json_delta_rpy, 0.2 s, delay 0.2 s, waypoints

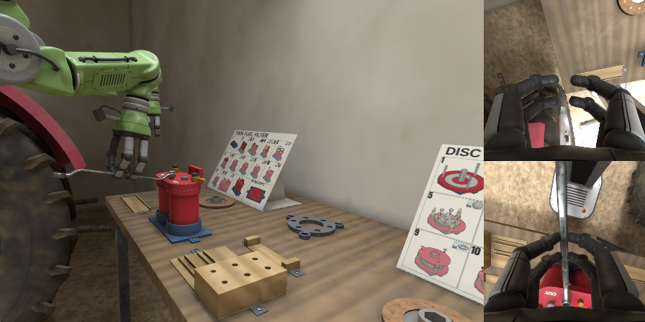R 326 -20 979, -22 -6 -97, -25 97 0, 6, tips 18 -11 146, 18 11 145, -18 11 146, -18 -11 146. L 529 458 1031, -1 0 -100, -24 -97 0, 15, tips 19 15 131, 18 -16 131, -18 -15 131, -18 16 131. Base. Camera 195 -734 1109, 54 83 -14, 84 -54 2

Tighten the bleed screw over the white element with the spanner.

{"right": {"position": {"x": 2.6, "y": 3.2, "z": 6.7}, "rotation": {"roll": -0.1, "pitch": 1.4, "yaw": 0.0}, "grip": 0.00, "thumb": {"thumb_x": 0.1, "thumb_y": 27.2, "thumb_z": -15.2}, "index": {"index_x": 0.0, "index_y": -38.6, "index_z": -27.6}, "middle": {"middle_x": 0.0, "middle_y": -37.8, "middle_z": -26.0}, "ring": {"ring_x": 0.0, "ring_y": 36.3, "ring_z": -24.2}}, "left": {"position": {"x": -0.9, "y": -0.7, "z": 0.9}, "thumb": {"thumb_x": 0.0, "thumb_y": 0.4, "thumb_z": 0.0}, "index": {"index_x": 0.0, "index_y": 0.0, "index_z": -0.1}, "middle": {"middle_x": 0.0, "middle_y": 0.7, "middle_z": 0.0}, "ring": {"ring_x": 0.0, "ring_y": -0.9, "ring_z": 0.0}}, "base": {"forward": -0.3, "left": 0.5, "turn_left": 0.0}}
